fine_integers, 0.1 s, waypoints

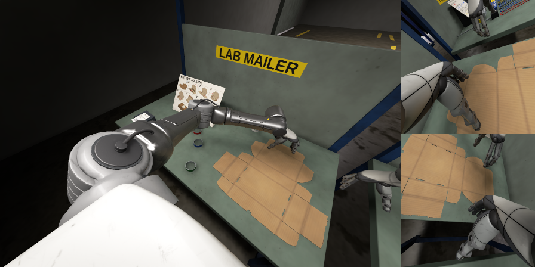R 701 -288 1003, -17 -37 -91, 38 83 -40, 104, tips 9 -5 134, 25 115 134, 6 114 135, -11 113 131. L 742 42 981, -1 0 -100, -59 81 0, 104, tips 9 10 133, 25 -112 135, 6 -113 135, -11 -113 131. Base. Camera 117 54 1566, 50 48 -72, 69 -73 0
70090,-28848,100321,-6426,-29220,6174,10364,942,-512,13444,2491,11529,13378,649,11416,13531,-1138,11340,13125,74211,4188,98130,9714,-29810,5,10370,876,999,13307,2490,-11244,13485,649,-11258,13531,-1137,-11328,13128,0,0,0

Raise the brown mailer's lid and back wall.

70085,-28835,100325,-6442,-29258,6314,4410,2920,9939,10655,2913,15380,10637,443,16024,11540,-1743,14716,11466,74212,4224,98130,9723,-29790,132,10370,877,991,13309,2490,-11246,13485,649,-11257,13531,-1139,-11328,13127,52,-27,4
